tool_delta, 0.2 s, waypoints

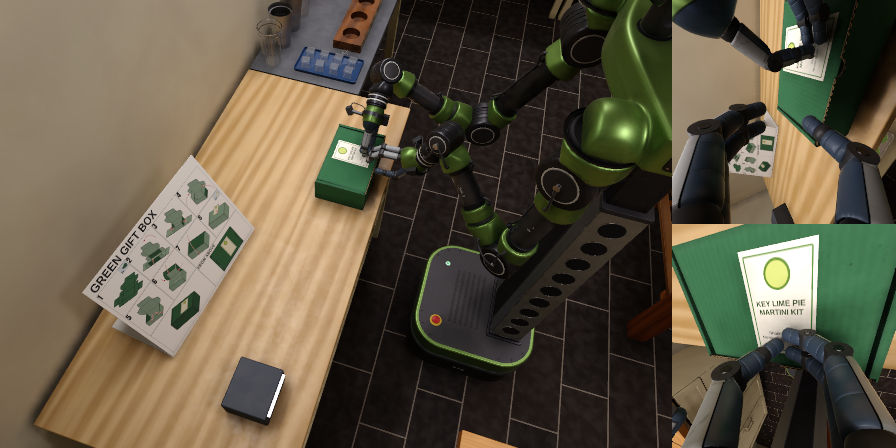R 122 1127 958, -13 95 -29, 27 31 91, 0, tips 0 -9 145, 12 6 146, -12 8 146. L 145 1075 863, -84 47 27, 44 88 -15, 40, tips 0 29 145, 12 -28 146, -12 -28 147. Base. Camera 2089, 2 85 52, 100 -3 0

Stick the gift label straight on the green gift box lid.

R530507461500500500559t500467500i500532500m500534500 L500500500500500500499t500500500i500500500m500500500 B500500500
